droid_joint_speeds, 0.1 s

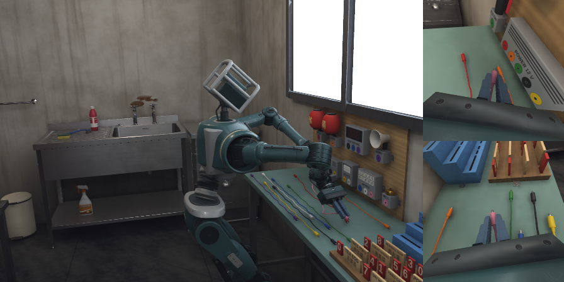R joints 98 46 -126 115 -126 103 -32, 430 -362 62, 20 -74 -64, -96 -26 0, 12. L joints 102 17 -122 91 -117 94 -44, 555 195 99, 42 63 -65, 85 -53 4, 12. Torso joints 349. Base. Camera -356 -1703 717, 18 96 -22, 98 -19 -4

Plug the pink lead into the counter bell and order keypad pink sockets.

[0.36, 0.14, -0.03, 0.35, -0.18, -0.08, -0.56, 1.00, 0.32, -0.07, 0.24, 0.30, 0.01, -0.05, -0.19, 1.00, 0.000, 0.000, 0.000, 0.00]
